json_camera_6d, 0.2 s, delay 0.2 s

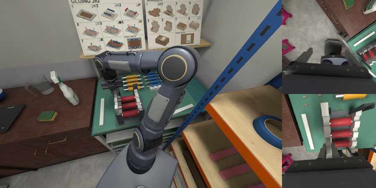R -157 0 582, 0 66 75, 98 -16 15, 16. L -490 119 223, 0 66 75, 53 -64 56, 110. Base. Head -58 49. Camera 638, 0 -66 -75
{"right": {"position": [-0.157, 0.000, 0.582], "rotation": [-0.218, -0.736, 0.641, 0.976, -0.161, 0.147], "gripper": 0.016}, "left": {"position": [-0.490, 0.119, 0.223], "rotation": [-0.847, -0.400, 0.350, 0.531, -0.638, 0.557], "gripper": 0.110}, "base": [0.000, 0.000, 0.000], "head": [-1.011, 0.854]}

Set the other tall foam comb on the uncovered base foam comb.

{"right": {"position": [-0.157, 0.022, 0.606], "rotation": [-0.218, -0.734, 0.643, 0.976, -0.167, 0.140], "gripper": 0.014}, "left": {"position": [-0.490, 0.119, 0.223], "rotation": [-0.847, -0.401, 0.349, 0.531, -0.639, 0.557], "gripper": 0.110}, "base": [0.000, 0.000, 0.000], "head": [-1.008, 0.852]}
